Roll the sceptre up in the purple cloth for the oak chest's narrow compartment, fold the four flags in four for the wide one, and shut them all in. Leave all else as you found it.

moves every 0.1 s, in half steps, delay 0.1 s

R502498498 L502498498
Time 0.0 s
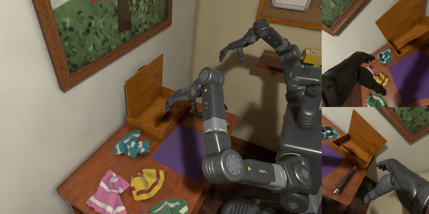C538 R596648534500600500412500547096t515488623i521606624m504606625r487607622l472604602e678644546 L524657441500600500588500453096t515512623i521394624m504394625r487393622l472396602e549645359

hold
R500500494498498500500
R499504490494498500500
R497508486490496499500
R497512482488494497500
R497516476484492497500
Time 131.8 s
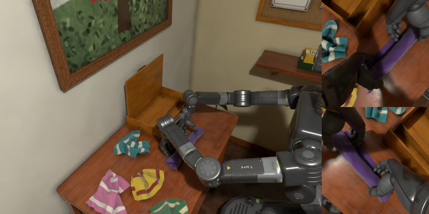C538 R544734483550580468420557518059t515511625i521583626m504586626r488584621l472585609e616692512 L523734451549580467549443434058t515489625i521417626m504414625r487414622l473415609e549685382

R510488495518500529500 L508488495520500529500m500502500
R508492495518500529500 L508492495520500529500
R510498495520500529500 L510496495518500529500
R510498495518500529500 L510498495518500529500
R510498495518500529500 L510498495520500529500
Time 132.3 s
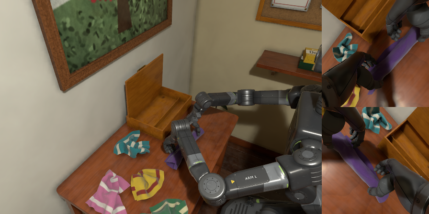C538 R545733482526595484408529525057t515511625i521583626m504583626r488583622l472585609e624697520 L524732450525595483561471426057t515489625i521417626m504417625r487417622l473415609e549687366

R510498495518500529500 L512498495520500529500
R510498495520500529500 L510498495520500529500
R512500495520500529500 L510498495518500529500
R510500495518500529500 L510498495518500529500
R510500495518500529500e521514509 L512500495518500529500
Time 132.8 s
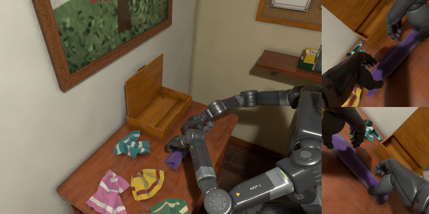C538 R546733481499600501404498528057t515511625i521583626m504583626r488583622l472585609e631701523 L525732449498600500565502424057t515489625i521417626m504417625r487417622l473415609e553692353

R510504497520500529500e522514507 L510506495520500529500
R510510497520500529500 L508512495520500529500
R510516495518500529500 L508516496518500529500
R508518495518500529500 L510518497518500529500
R506516496516500525500 L508514498516500525500e529530478
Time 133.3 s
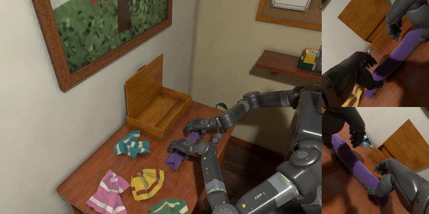C538 R547734480472594518409468525057t515511625i521583626m504583626r488583622l472585609e637706524 L526735449472594517560532427057t515489625i521417626m504417625r487417622l473415609e560699343

R506512498513500521500 L506512496513500521500e523522483
R504506498507500512500 L504506498507500512500
hold
hold
hold
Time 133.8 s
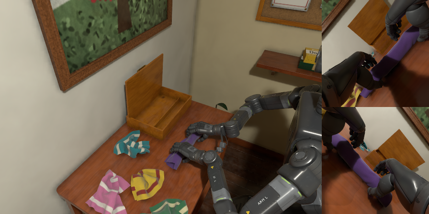C538 R548737480458587527415452521057t515511625i521583626m504583626r488583622l472585609e640711523 L527737449458587526554547430057t515489625i521417626m504417625r487417622l473415609e565704340

Rt500503500i500497500m500496500r500496500l501496500 Lt500497500i500503500m500504500r500504500l500503500
Rt500505500i500496500m500495500r500495500l501495500 Lt500496500i500504500m500505500r500505500l500504500
Ri500496500m500494500r500495500 Lt500496500i500504500m500505500r500505500
Rt500504500i500495500m500494500r500495500l500496500 Lt500496500i500505500m500505500r500505500l500503500
Rt500504500i500495500m500494500r500495500l500496500 Lt500496500i500505500m500505500r500506500l500503500
Rt500504500i500494500m500494500r500495500l500496500 Lt500496500i500506500m500505500r500506500l500503500
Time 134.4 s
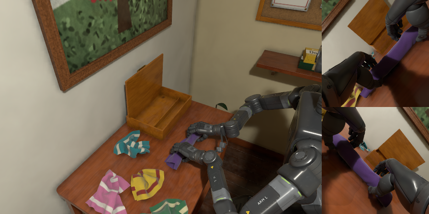C538 R548737480459587527414453521047t515515625i521578626m504577626r488578622l473579609e640710523 L527737449458587526554547430048t515485625i521422626m504423625r487423622l473419610e565704340

Rt500504500i500494500m500494500r500495500l500496500 Lt500495500i500506500m500505500r500506500l500503500
Rt500504500i500494500m500494500r500495500l500496500 Lt499495500i500507500m500505500r500506500l500503500
Rt500505500i500493500m500494500r500495500l500496500 Lt499495500i500507500m500505500r500506500l500503500
Rt500506500i500492500m500494500r500495500l500495500 Lt500495499i500508499m500505500r500506500l500503500
Ri500497499m500493499r500495500l500495500 Lt500493499i500504499m500505500r500506500l500503500
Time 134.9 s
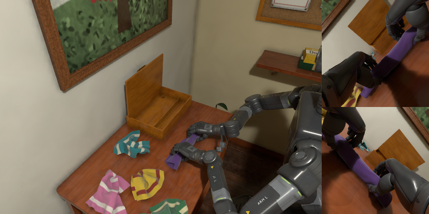C538 R547737480458587527415453521037t515519625i521573626m504568626r488570622l473573609e640710523 L527737449458587526554547430036t515480625i521427626m504431625r487432622l473424610e565704340

Rt500503499i500497499m500493499r500495500l500495500 Lm500505500r500506500l500504500
Rt500506499i500493499m500497499r500493500l500494500 Lt500498500m500506500r500506499l500504500
Rt501514497i500489498m500495498l500493500 Lt500496499i500505499m500502499r500500499l500506500
Rt501521495i500485497m500493497 Lt500487497i500509498m500504498l500508500
Rt501525494i499483496m500492497 L502502500500500500500t499497500i500502500m500503499r500501500l500504500
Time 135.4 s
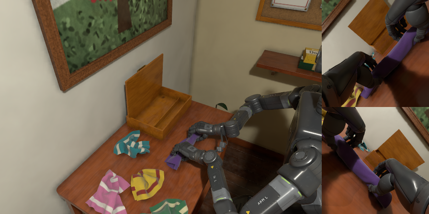C538 R547737480458587527415452521035t515519625i521571626m504567627r488561622l472564609e640710523 L527737449458587526554547430035t516481625i521428626m504433626r487439622l472430610e565704340

L502500500t500493499i500504499m500503499r500499500l500504500
Lt500490498i500506499m500504499
Lt500488498i500507499m500505499r500499500
R502504502 Lt500487498
Lt500486497i500508498m501505498
